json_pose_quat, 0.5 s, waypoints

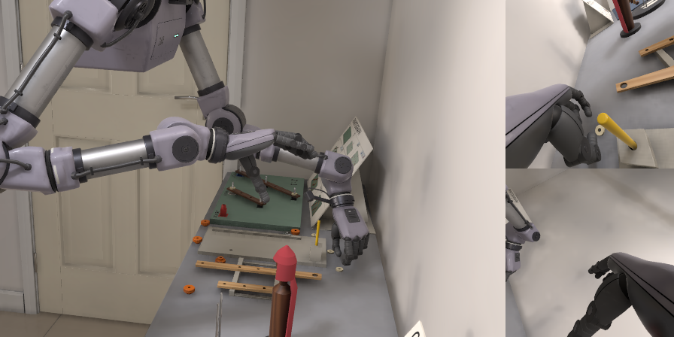R 351 -149 346, 70 8 -71, 60 48 64, 96, tips 15 -12 123, 26 105 124, 5 106 125, -16 106 122, -40 102 103. L 505 152 27, 0 0 -100, -45 89 0, 15, tips 15 -25 108, 23 -68 110, 5 -44 74, -11 -40 66, -27 -38 60. Base. Camera 382 -1170 690, -9 95 -31, 99 11 6
{"right": {"position": [0.351, -0.149, 0.346], "rotation": [0.309, 0.458, 0.803, 0.224], "gripper": 0.096, "thumb": [0.015, -0.012, 0.123], "index": [0.026, 0.105, 0.124], "middle": [0.005, 0.106, 0.125], "ring": [-0.016, 0.106, 0.122], "little": [-0.040, 0.102, 0.103]}, "left": {"position": [0.505, 0.152, 0.027], "rotation": [0.001, 0.233, -0.972, -0.002], "gripper": 0.015, "thumb": [0.015, -0.025, 0.108], "index": [0.023, -0.068, 0.110], "middle": [0.005, -0.044, 0.074], "ring": [-0.011, -0.040, 0.066], "little": [-0.027, -0.038, 0.060]}, "base": [0.000, 0.000, 0.000]}

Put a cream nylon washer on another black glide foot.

{"left": {"position": [0.503, 0.153, -0.003], "rotation": [0.001, 0.234, -0.972, -0.002]}}
